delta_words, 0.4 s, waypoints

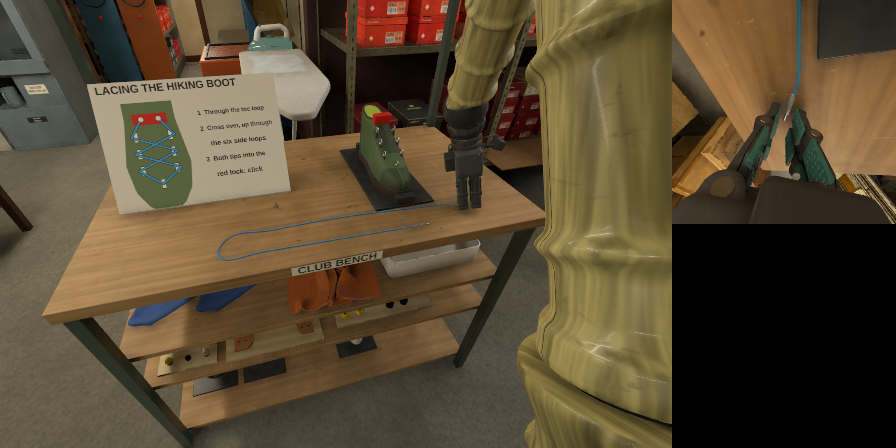R 330 445 640, 28 96 -5, 17 0 98, 18. Camera 471, 0 63 77, 100 0 0

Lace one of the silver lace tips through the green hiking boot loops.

R left 3 up 3 away 1 tipleft 2 close 1
